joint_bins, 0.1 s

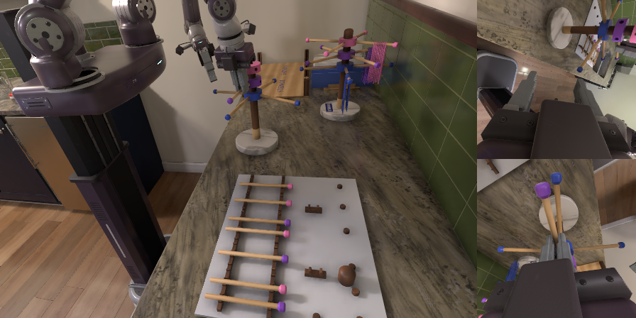R joints -24 32 9 112 23 19 110, 413 5 234, 8 18 -98, -96 29 -2, 8. L joints 63 28 40 116 59 48 -107, 257 266 203, 38 -67 -64, 12 -65 75, 66. Torso joints 937. Base. Camera 537 -739 508, -18 80 -57, 98 14 -11

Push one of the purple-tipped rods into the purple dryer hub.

132 133 128 117 129 137 92 0 128 128 128 128 128 128 128 179 128 128 128 128
